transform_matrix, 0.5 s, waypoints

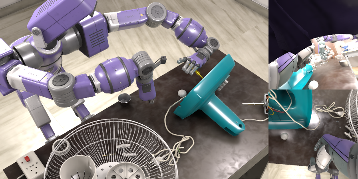R 441 252 89, -62 36 -70, 66 -26 -71, 16, tips 17 25 106, 17 68 107, 6 44 74, -10 40 66. L 464 420 75, 6 -83 -55, -42 48 -77, 0, tips 54 -100 78, 23 -46 56, 5 -44 52, -12 -42 47. Camera 1203 -369 1143, -55 40 -73, 61 79 -3
right matrix: 0.437 0.655 -0.616 0.441 0.897 -0.265 0.355 0.252 0.070 -0.707 -0.703 0.089; gripper: 0.016; thumb: 0.017 0.025 0.106; index: 0.017 0.068 0.107; middle: 0.006 0.044 0.074; ring: -0.010 0.040 0.066
left matrix: -0.905 -0.422 0.056 0.464 -0.277 0.484 -0.830 0.420 0.323 -0.767 -0.555 0.075; gripper: 0.000; thumb: 0.054 -0.100 0.078; index: 0.023 -0.046 0.056; middle: 0.005 -0.044 0.052; ring: -0.012 -0.042 0.047

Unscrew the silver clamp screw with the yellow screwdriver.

right matrix: 0.437 0.656 -0.615 0.441 0.897 -0.265 0.355 0.252 0.070 -0.707 -0.704 0.089; gripper: 0.015; thumb: 0.017 0.026 0.106; index: 0.018 0.069 0.108
left matrix: -0.952 -0.293 -0.085 0.443 -0.187 0.781 -0.596 0.436 0.241 -0.551 -0.799 0.056; thumb: 0.055 -0.100 0.078; index: 0.023 -0.048 0.055; middle: 0.005 -0.048 0.052; ring: -0.013 -0.044 0.046
